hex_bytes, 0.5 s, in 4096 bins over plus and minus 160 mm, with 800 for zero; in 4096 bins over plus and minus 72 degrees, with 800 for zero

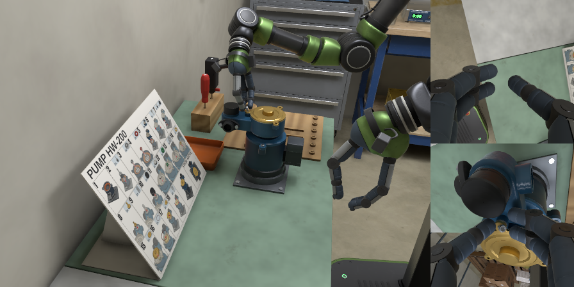R 91 527 1081, 15 93 -35, 40 27 88, 14, tips 0 -16 146, 12 15 147, -12 15 147. L 234 447 569, -36 91 -23, -83 -20 51, 13, tips 0 15 145, 12 -14 147, -12 -15 147. Base. Camera 740, 1 52 85, 100 -2 0

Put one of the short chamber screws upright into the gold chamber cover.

800800800800800800FC28008568018007C77FD8007C3801800800800800800800E6D800800800800800800800800800800800800
